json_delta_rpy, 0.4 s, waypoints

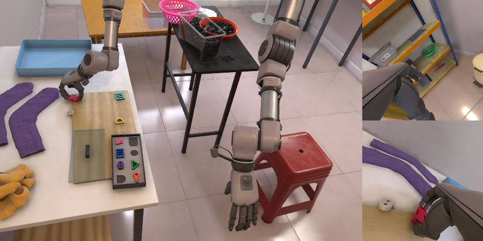R 46 -576 24, 0 0 -100, -25 -97 0, 42, tips 15 19 124, 23 76 125, 5 76 125, -11 40 63, -27 38 57. L 622 -23 104, 0 0 -100, -100 0 0, 96, tips 15 12 123, 26 -105 124, 5 -106 125, -16 -106 122, -40 -102 103. Base. Camera 1082 -308 916, -71 14 -69, 8 99 12

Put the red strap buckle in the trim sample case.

{"right": {"position": {"x": 4.0, "y": 4.4, "z": 19.8}, "rotation": {"roll": -0.1, "pitch": 0.2, "yaw": 2.0}, "grip": 0.29, "thumb": {"thumb_x": 0.1, "thumb_y": 4.1, "thumb_z": 0.0}, "index": {"index_x": -0.1, "index_y": -2.6, "index_z": -0.5}, "middle": {"middle_x": 0.0, "middle_y": -1.1, "middle_z": -0.4}, "ring": {"ring_x": 0.0, "ring_y": 0.5, "ring_z": -0.7}, "little": {"little_x": 0.0, "little_y": 1.0, "little_z": -1.2}}, "left": {"position": {"x": 0.0, "y": 0.2, "z": -0.3}}, "base": {"forward": -0.1, "left": -0.1, "turn_left": 0.0}}
